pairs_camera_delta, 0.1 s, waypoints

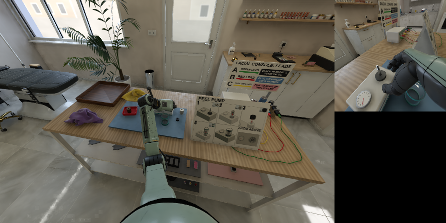R -6 -41 918, -3 15 99, 100 1 3, 54, tips 19 19 148, 31 92 150, 8 93 150, -14 49 79. Camera 691, 0 -75 -66

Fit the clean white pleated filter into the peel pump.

position x=+49 y=+10 z=+2 rotation rx=-1.0 ry=+7.5 rz=+5.9 grip=-1 thumb thumb_x=+0 thumb_y=+0 thumb_z=+0 index index_x=+0 index_y=+0 index_z=+0 middle middle_x=+0 middle_y=+0 middle_z=+0 ring ring_x=+0 ring_y=+0 ring_z=+0
